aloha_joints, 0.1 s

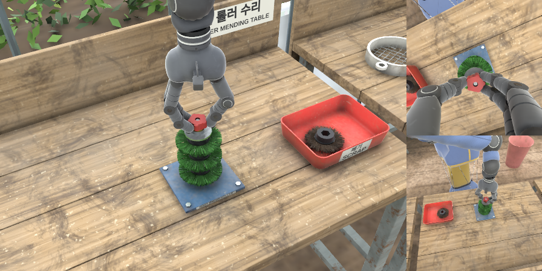R joints 125 25 -116 101 -74 29 115, 764 -91 183, 0 0 -100, 67 74 0, 24, tips 0 -24 176, 15 21 178, -15 24 178. Torso joints 541. Base. Camera 245 347 746, 56 -49 -67, -68 -73 -4
[2.190, 0.428, -2.032, 1.757, -1.291, 0.509, 2.001, 0.16, 0.000, -0.024, 0.176, 0.015, 0.021, 0.178, -0.015, 0.024, 0.178, 0.541, 0.000, 0.000, 0.000]

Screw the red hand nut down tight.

[2.203, 0.423, -2.050, 1.756, -1.276, 0.517, 2.020, 0.18, 0.000, -0.026, 0.176, 0.015, 0.024, 0.178, -0.015, 0.027, 0.178, 0.540, 0.000, 0.000, 0.000]
